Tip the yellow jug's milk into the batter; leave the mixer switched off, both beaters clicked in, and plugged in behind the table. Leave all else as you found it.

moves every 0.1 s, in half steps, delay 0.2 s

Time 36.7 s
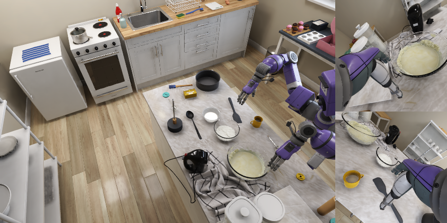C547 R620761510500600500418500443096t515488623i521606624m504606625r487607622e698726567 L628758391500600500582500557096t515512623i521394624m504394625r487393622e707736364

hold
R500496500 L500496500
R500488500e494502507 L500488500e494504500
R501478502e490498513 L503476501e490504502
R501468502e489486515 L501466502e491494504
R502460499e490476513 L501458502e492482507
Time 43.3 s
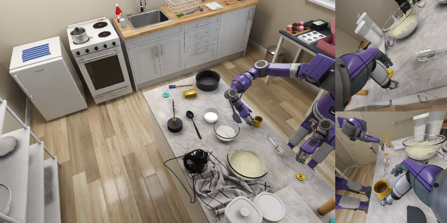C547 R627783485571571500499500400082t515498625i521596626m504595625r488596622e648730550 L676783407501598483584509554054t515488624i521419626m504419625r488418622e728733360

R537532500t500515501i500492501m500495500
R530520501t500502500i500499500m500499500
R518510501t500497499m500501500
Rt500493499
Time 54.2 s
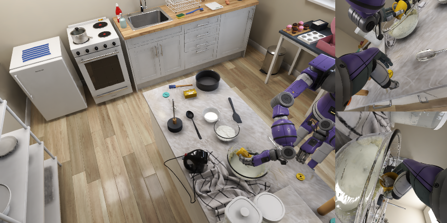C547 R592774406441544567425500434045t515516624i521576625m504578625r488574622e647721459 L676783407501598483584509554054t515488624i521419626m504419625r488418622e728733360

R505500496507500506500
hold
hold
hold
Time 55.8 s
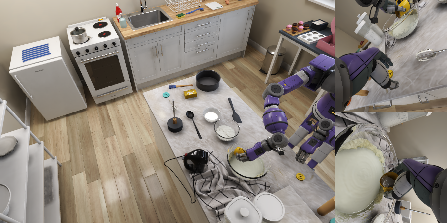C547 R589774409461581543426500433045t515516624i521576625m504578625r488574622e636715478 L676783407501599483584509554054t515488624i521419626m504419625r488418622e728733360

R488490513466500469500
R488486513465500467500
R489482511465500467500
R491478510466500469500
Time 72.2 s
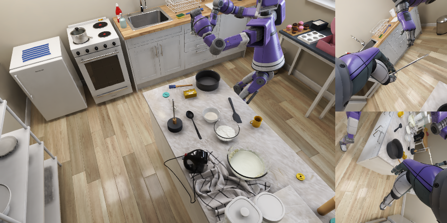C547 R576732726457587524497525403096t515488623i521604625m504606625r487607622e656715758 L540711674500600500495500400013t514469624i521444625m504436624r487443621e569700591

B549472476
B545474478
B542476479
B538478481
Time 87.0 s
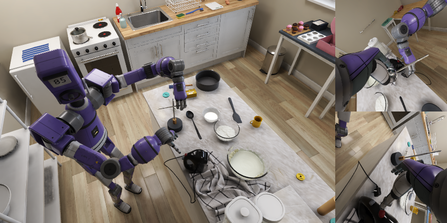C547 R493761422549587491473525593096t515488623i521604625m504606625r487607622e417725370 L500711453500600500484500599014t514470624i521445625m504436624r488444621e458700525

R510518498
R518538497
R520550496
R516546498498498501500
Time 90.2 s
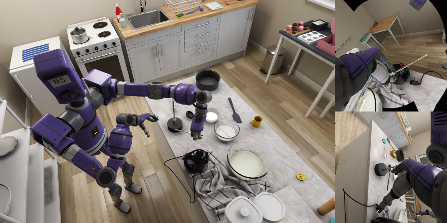C547 R457745444548587487526500597096t516488623i521604625m504606625r487607622e408736365 L520737423498600501533500595014t514470624i520445625m504436624r488444621e469701477

L500500500
hold
hold
hold
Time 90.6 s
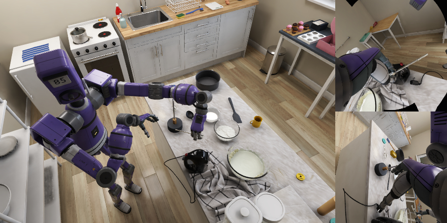C547 R457745444548587487526500597096t516488623i521604625m504606625r487607622e408736365 L520738423498600501532500595014t514470624i520445625m504436624r488444621e469701477

R502502499
hold
R500502500
hold
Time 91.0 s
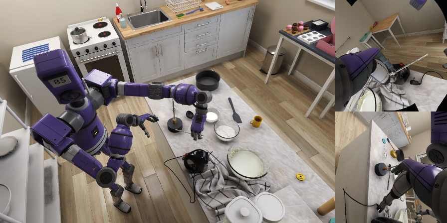C547 R458745444548587487526500597096t516488623i521604625m504606625r487607622e408736365 L520738423498600501532500595014t514470624i520445625m504436624r488444621e469701477

hold
hold
B504499501
B512497502
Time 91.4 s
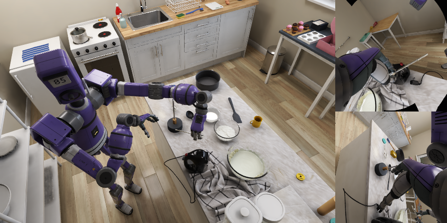C547 R458745444548587487526500597096t516488623i521604625m504606625r487607622e408736365 L520738423498600501532500595014t514470624i520445625m504436624r488444621e469701477

B524494504
B536490505
B546488507
B554486508
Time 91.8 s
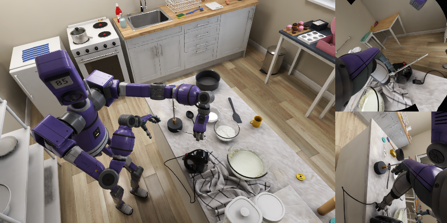C547 R464745439549586487525501597096t516488623i521604625m504606625r487607622e416736359 L527737419499600501531500595014t514470624i520445625m504436624r488444621e476701472

B560484510
B564483510
B564484510
B563484510
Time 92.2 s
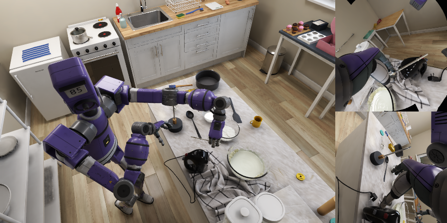C547 R484745425549587489522500598096t516488623i521604625m504606625r487607622e438736344 L548738406498600501529500596014t514470624i520445625m504436624r488444621e495701458

B560485509
R498500501 B554486508
B548487508
B539490507
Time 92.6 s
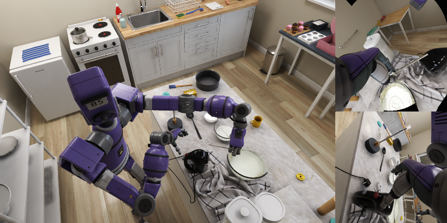C547 R506746411549587490520500598096t516488623i521604625m504606625r487607622e461736329 L570738394498600501526500597014t514470624i520445625m504436624r488444621e515701445

B529492505
B517495502
hold
hold
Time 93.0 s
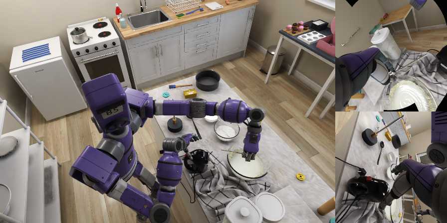C547 R517746404549587491518500598096t516488623i521604625m504606625r487607622e473736321 L581738388498600501525500597014t514470624i520445625m504436624r488444621e525701438

hold
hold
hold
hold
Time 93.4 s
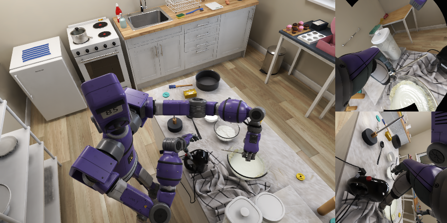C547 R516746405549587491518500598096t516488623i521604625m504606625r487607622e473736322 L580738388498600501525500597014t514470624i520445625m504436624r488444621e525701438

hold
hold
hold
hold
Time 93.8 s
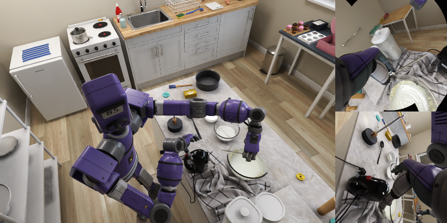C547 R516745404549587491518500598096t516488623i521604625m504606625r487607622e473736321 L580738388498600501525500597014t514470624i520445625m504436624r488444621e525701438

R503528501t500501500i500499500r500498500 L497532499507494497500
R505554502t500506502i500497501m500499500 L493564499514488492500
R514568498t500501500i500501500 L491582499516486491500
R522562495 L493576499516486491500
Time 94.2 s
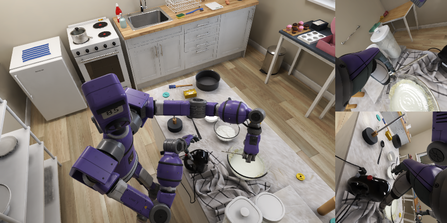C547 R516751405549587491518500598096t516490624i521601626m504606625r487605622e471739321 L580744388500600506521494598014t514470624i520445625m504436624r488444621e524706441

R526558496m500499500 L487572499515490494500
R528554495 L480566499510492494500
R526544496 L476554504
R518532497 L476538505
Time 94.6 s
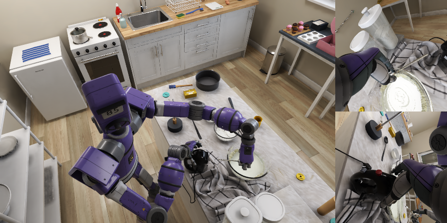C547 R522764404549587491518500598096t516490623i521603625m504605625r487605622e467743320 L577760388505599516512483598014t514470624i520445625m504436624r488444621e522715446

R510518498 L484520502
L494506500
hold
hold
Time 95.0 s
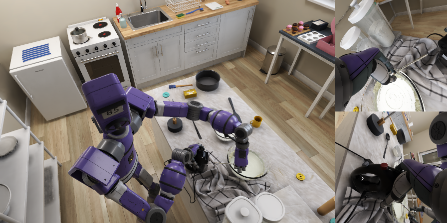C547 R525768403549587491518500598096t516490623i521603625m504604625r487605622e466744320 L574765389506598517511483598014t514470624i520445625m504436624r488444621e521719450

hold
hold
L500498500t504481494i500513495r500501500
R498498501
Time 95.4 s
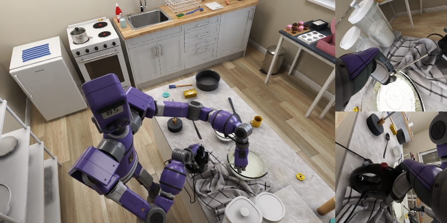C547 R524768403549587491518500598096t516490623i521603625m504604625r487605622e466744320 L574765389505598517511483598014t514470624i520445625m504436624r488444621e521719450

hold
hold
hold
Rt499509501i500497500m500495500r500496500
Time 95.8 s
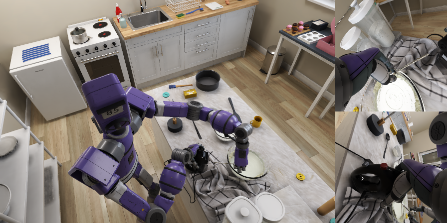C547 R524768403549587491518500598096t516490623i521603625m504604625r487605622e466744320 L574765389505598517511483598014t515469624i521445625m504436624r487443622e521719450

Ri500497500
Ri500498500m500495500
Rt500505500i500506498m500495500r500496500
Rt500505500m500495500
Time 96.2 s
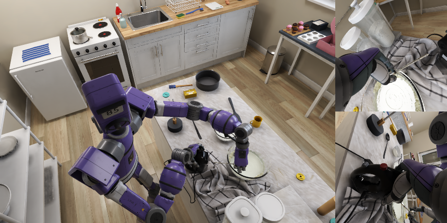C547 R524768403549587491518500598085t515498624i521597627m504600625r487601622e466744320 L574765389505598517511483598014t515469624i521445625m504436624r487443622e521719450

Rt500505500m500495500r500496500
Rt500501500m500495500r500496500
Rt501519500i500492502m500494500
Rt502539496i499480504m500489500
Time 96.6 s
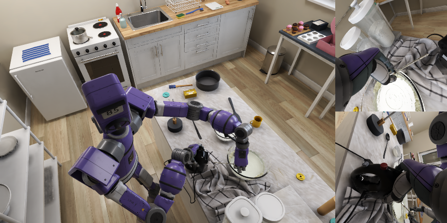C547 R524768403549587491518500598082t515501624i521601626m504596625r487596622e466744320 L574765389505598517511483598014t515469624i521445625m504436624r487443622e521719450

Rt503554488i499472503m500484499
Ri499475502m501483499r500492500 L500500500
Rt504554487
hold
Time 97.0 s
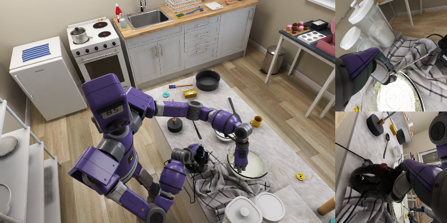C547 R524768403549587491518500598077t515503625i521595627m504594625r487595622e466744320 L574765389505598517511483598014t515469624i521445625m504436624r487443622e521719450

Rt504555486r501493500
hold
Rr500495500
hold
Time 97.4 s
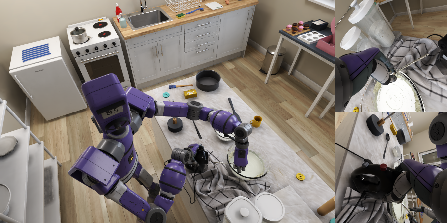C547 R524768403549587491518500598077t515502625i521595627m504594625r488593622e466744320 L574765389505598517511483598014t515469624i521445625m504436624r487443622e521719450

L496500502501500502500
L481502506502500506500
L469504508501500508500t502482494r500503499e496500523
L469502508
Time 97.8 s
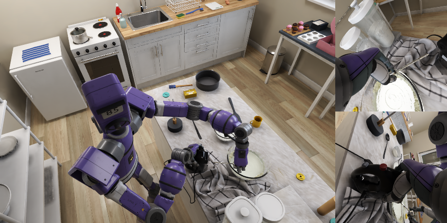C547 R524768403549587491518500598077t515503625i521595627m504594625r487593622e466744320 L572765389504598517512483598014t515469624i521445625m504436624r487443622e521719451

L476500505
L482502503
L486500502
Rt503554486i500477501r501495500 L488500503501500502500
